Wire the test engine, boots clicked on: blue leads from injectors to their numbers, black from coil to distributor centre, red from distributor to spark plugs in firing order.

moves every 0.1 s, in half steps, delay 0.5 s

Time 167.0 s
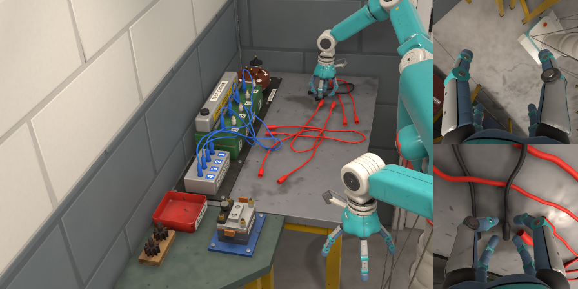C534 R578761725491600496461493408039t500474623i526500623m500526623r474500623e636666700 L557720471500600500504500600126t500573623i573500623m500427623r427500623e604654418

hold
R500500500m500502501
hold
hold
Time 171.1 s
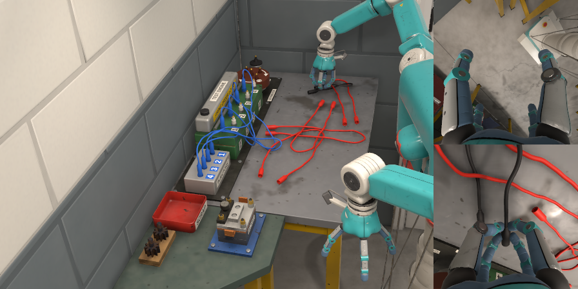C534 R577748725491600497461494408014t500489622i512500622m500517622r484500622e639662698 L557720471500600500504500600126t500573623i573500623m500427623r427500623e604654418

R465434527535456516500
R459444531538456514500
R454454535541456511500
R449462536544456512500
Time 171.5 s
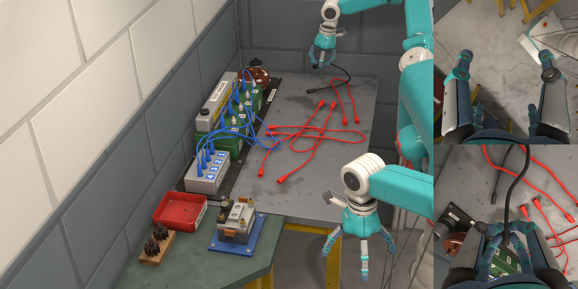C534 R575726726482598508480504402014t500489622i512500622m500516622r484500621e648655694 L557720471500600500504500600126t500573623i573500623m500427623r427500623e604654418

R448472537547456509500
R447480540550458507500
R447486543552462506500
R446492541552464503500
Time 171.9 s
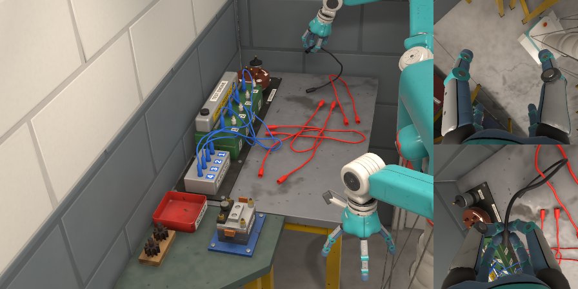C534 R567712732466591525511530405014t500489622i512500622m500516622r484500621e652653692 L557720471500600500504500600126t500573623i573500623m500427623r427500623e604654418

R446496541554466502500
R444500542556468500500
R443504544559472498500
R444508545560476497500t500515490i478500485m500476486r522500487
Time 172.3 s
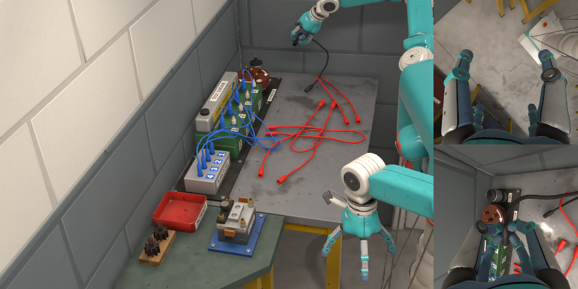C534 R555707741450576542536562430014t500489622i512500622m500516622r484500621e649654693 L557720471500600500504500600126t500573623i573500623m500427623r427500623e604654418

R441512545559478495500t500517489i475500483m500474484r524500485
R439516546556480495500t500519487i473500480m500471481r527500482
R438524547556484495500
R439534546554488494500m500472481
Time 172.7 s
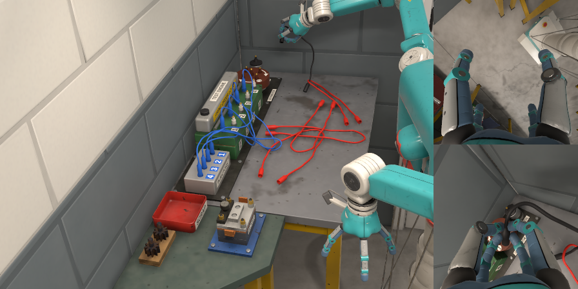C534 R542706751438556555548583471014t500489622i512500622m500516622r484500621e643658696 L557720471500600500504500600126t500573623i573500623m500427623r427500623e605654418

R445544540546492495500
R459550531539496495500
R477546520525498496500
R493532508514498499500e478532497
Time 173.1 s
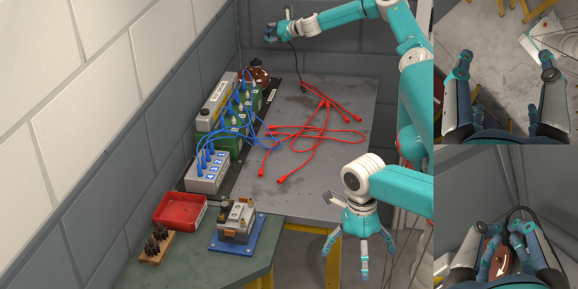C534 R529709761430532564553584515013t500489622i511500622m500516622r484500621e631667700 L557720471500600501504499600126t500573623i573500623m500427623r427500623e605654418

R500512500507498500500e493512498
Re496502501
R501498502
hold
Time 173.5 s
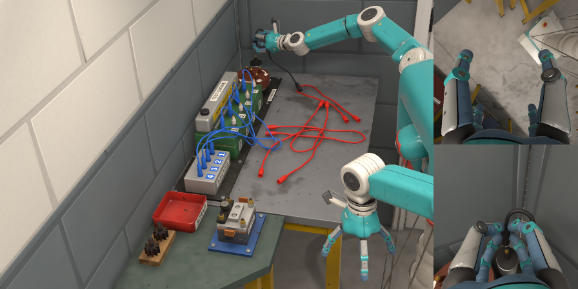C534 R518720769428515568555572543013t500489621i511500622m500516622r484500621e618684701 L557720471500600500504500600126t500573623i573500623m500427623r427500623e605654418

R502498499
hold
hold
hold
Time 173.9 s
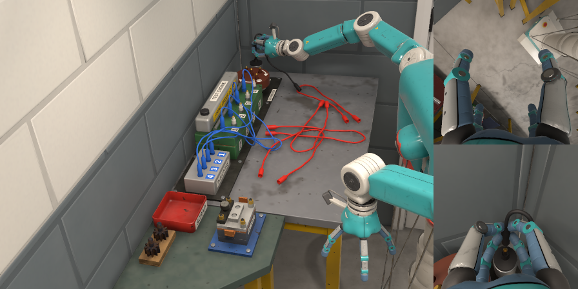C534 R518723770427512567555570546013t500489621i511500622m500516622r484500621e615688701 L557720471500600500504500600126t500573623i573500623m500427623r427500623e604654418

R503504498496500495500
R505510496494500492500
R503512498494500495500
R502516499
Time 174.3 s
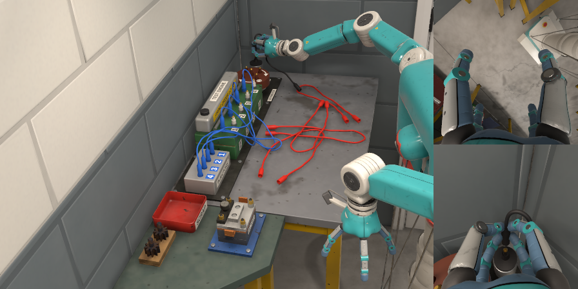C534 R518723770427512567555570546013t500489621i511500622m500516622r484500621e615688701 L557720471500600500504500600126t500573623i573500623m500427623r427500623e604654418

R502518499
R502514499
R501514502
R501522502
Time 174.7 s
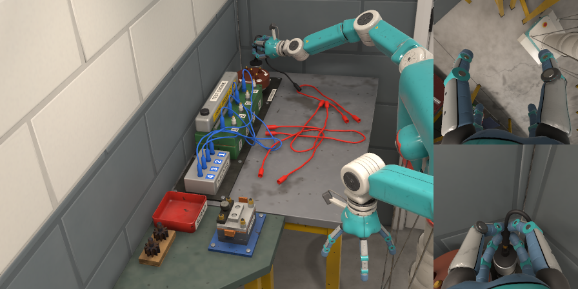C534 R518725769428517567557569544013t500489621i511500622m500516622r484500621e615687701 L557720471500600500504500600126t500573623i573500623m500427623r427500623e604654418

hold
R501514502
R501512502500500497500
hold
